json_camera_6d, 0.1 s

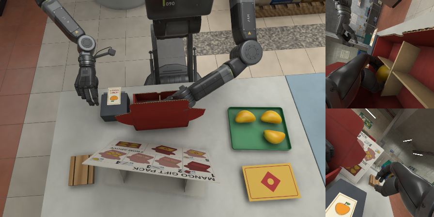R -274 -31 823, 7 85 52, 4 52 -85, 13, tips 15 33 124, 24 61 126, 6 61 125, -10 41 66, -21 39 60. L -65 49 908, -28 69 66, 92 40 -2, 37, tips 16 -18 124, 24 -73 125, 7 -66 125, -10 -43 56, -22 -42 51. Base. Camera 894, -3 -40 -92
{"right": {"position": [-0.274, -0.031, 0.823], "rotation": [0.997, -0.081, 0.000, 0.042, 0.518, -0.855], "gripper": 0.013, "thumb": [0.015, 0.033, 0.124], "index": [0.024, 0.061, 0.126], "middle": [0.006, 0.061, 0.125], "ring": [-0.010, 0.041, 0.066], "little": [-0.021, 0.039, 0.060]}, "left": {"position": [-0.065, 0.049, 0.908], "rotation": [0.282, -0.601, 0.748, 0.917, 0.399, -0.025], "gripper": 0.037, "thumb": [0.016, -0.018, 0.124], "index": [0.024, -0.073, 0.125], "middle": [0.007, -0.066, 0.125], "ring": [-0.010, -0.043, 0.056], "little": [-0.022, -0.042, 0.051]}, "base": [0.000, 0.000, 0.000]}

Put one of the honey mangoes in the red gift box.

{"right": {"position": [-0.274, -0.031, 0.823], "rotation": [0.997, -0.081, 0.001, 0.043, 0.517, -0.855], "gripper": 0.013, "thumb": [0.015, 0.033, 0.124], "index": [0.024, 0.062, 0.126], "middle": [0.006, 0.060, 0.125], "ring": [-0.010, 0.041, 0.066], "little": [-0.021, 0.039, 0.060]}, "left": {"position": [-0.065, 0.049, 0.908], "rotation": [0.283, -0.600, 0.748, 0.916, 0.399, -0.026], "gripper": 0.022, "thumb": [0.017, -0.028, 0.123], "index": [0.023, -0.067, 0.124], "middle": [0.007, -0.063, 0.124], "ring": [-0.010, -0.042, 0.056], "little": [-0.022, -0.042, 0.051]}, "base": [0.000, 0.000, 0.000]}
